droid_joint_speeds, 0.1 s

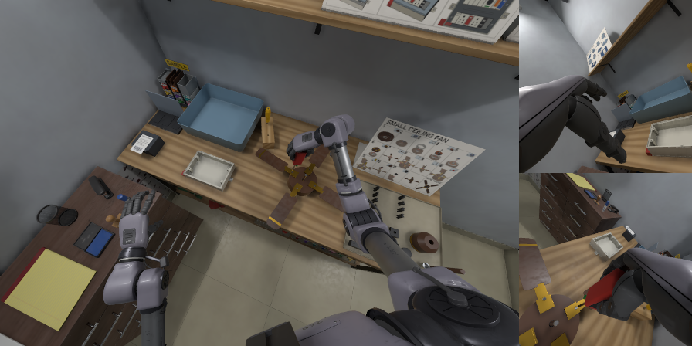R joints 22 20 96 54 -99 -56, 519 -297 249, 0 -2 -100, 37 93 -2, 36, tips 8 20 124, 22 69 125, 5 72 126, -13 71 122, -32 66 110. L joints -25 17 131 12 -23 4, 448 280 329, 70 -12 -71, -70 12 -71, 96, tips 15 12 123, 26 -105 124, 5 -106 125, -16 -106 122, -40 -102 103. Torso joints 625. Base. Head -18 66. Camera 216 -18 915, 39 -13 -91, -31 -95 0

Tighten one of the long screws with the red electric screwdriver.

[-0.01, 0.00, 0.01, 0.00, 0.00, 0.00, 0.79, 0.000, 0.000, 0.000, 0.000, 0.000, 0.000, 0.000, 0.000, 0.000, 0.000, 0.000, 0.000, 0.000, 0.000, 0.000, -0.01, 0.00, 0.00, -0.01, 0.00, 0.01, 0.00, 0.000, 0.000, 0.000, 0.000, 0.000, 0.000, 0.000, 0.000, 0.000, 0.000, 0.000, 0.000, 0.000, 0.000, 0.000, 0.000, 0.000, 0.000, 0.00, 0.00, 0.00]
